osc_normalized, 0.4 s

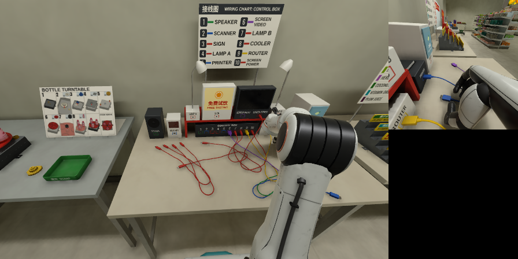R 654 -406 26, 48 -17 -86, -33 -94 0, 15, tips 24 41 154, 24 93 157, 9 62 105, -14 57 94, -30 55 84. Base. Head -3 37. Camera 28 151 622, 80 -4 -60, -5 -100 0

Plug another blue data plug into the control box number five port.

[0.013, -0.017, -0.019, 0.001, 0.002, 0.021, 0.78, 0.000, 0.000, 0.000, 0.000, 0.000, 0.000, 0.000, 0.000, 0.000, 0.000, 0.000, 0.000, 0.000, 0.000, 0.000, 0.000, 0.000, 0.000, 0.000, 0.000]
